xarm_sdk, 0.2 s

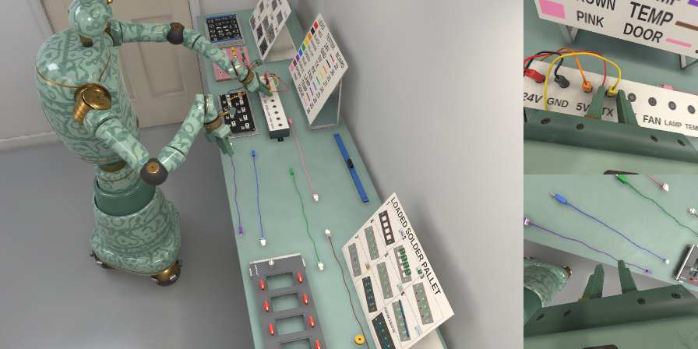R 493 -311 173, 28 -19 -94, 54 -77 32, 26. L 727 138 69, 69 2 -73, 1 -100 -2, 22. Base. Camera 446 -1641 1448, 9 68 -73, 98 -18 -5
right.set_servo_cartesian([493.1, -311.0, 173.3, 161.1, -6.5, 37.3])
right.set_gripper_position(201)
left.set_servo_cartesian([727.5, 137.9, 69.5, -178.6, -43.4, -0.6])
left.set_gripper_position(170)
base.move(0.0, 0.0, 0.0)

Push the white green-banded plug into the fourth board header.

right.set_servo_cartesian([493.4, -310.9, 173.0, 161.1, -6.5, 37.3])
left.set_servo_cartesian([719.9, 137.8, 82.5, -178.5, -43.4, -0.7])
